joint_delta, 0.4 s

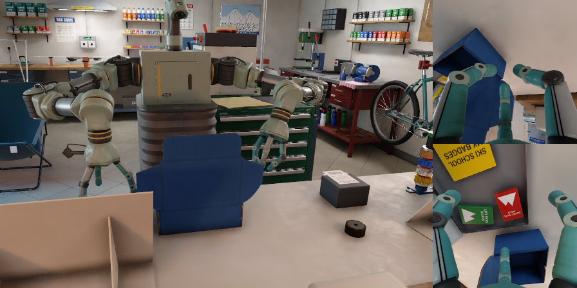R joints 77 42 -75 89 120 -117 -54, 545 -260 971, -1 1 -100, -75 67 1, 138, tips 0 -78 147, 66 39 147, -66 39 147. L joints 74 57 -73 111 110 -84 -17, 507 221 1003, 22 -37 -90, 9 93 -36, 30, tips 0 23 147, 20 -12 146, -20 -12 147. Torso joints 424. Base. Camera 1458 -171 1393, -92 23 -30, 23 97 2

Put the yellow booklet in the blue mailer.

R475511523285431566520499t500500499i500500500m500499500 L500500500500500500500499i500500500m500500500 B500500500
